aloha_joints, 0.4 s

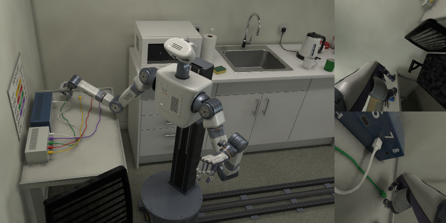R joints 14 32 60 76 -19 -68 -18, 262 -834 33, -45 -30 -84, 55 -83 0, 15, tips 15 26 124, 15 68 125, 7 43 74, -10 40 66, -21 39 59. L joints 6 32 56 134 70 -97 -43, 399 451 277, 58 22 -78, -73 56 -39, 15, tips 15 -26 124, 15 -69 125, 6 -44 74, -10 -41 66, -22 -39 59. Torso joints 659. Base. Camera 1280 929 1303, -63 -52 -57, -68 73 8
[0.096, 0.551, 0.980, 2.345, 1.222, -1.686, -0.752, 0.16, 0.015, -0.026, 0.124, 0.015, -0.069, 0.125, 0.006, -0.044, 0.074, -0.010, -0.041, 0.066, -0.022, -0.039, 0.059, 0.246, 0.558, 1.047, 1.328, -0.338, -1.186, -0.320, 0.16, 0.015, 0.026, 0.124, 0.015, 0.068, 0.125, 0.007, 0.043, 0.074, -0.010, 0.040, 0.066, -0.021, 0.039, 0.059, 0.659, 0.000, 0.000, 0.000]

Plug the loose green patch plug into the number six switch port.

[0.096, 0.551, 0.979, 2.345, 1.222, -1.686, -0.752, 0.16, 0.015, -0.026, 0.124, 0.015, -0.069, 0.125, 0.006, -0.044, 0.074, -0.010, -0.041, 0.066, -0.021, -0.039, 0.059, 0.240, 0.551, 1.046, 1.309, -0.342, -1.161, -0.306, 0.16, 0.015, 0.026, 0.124, 0.015, 0.068, 0.125, 0.006, 0.043, 0.073, -0.010, 0.040, 0.066, -0.021, 0.039, 0.060, 0.659, 0.000, 0.000, 0.000]
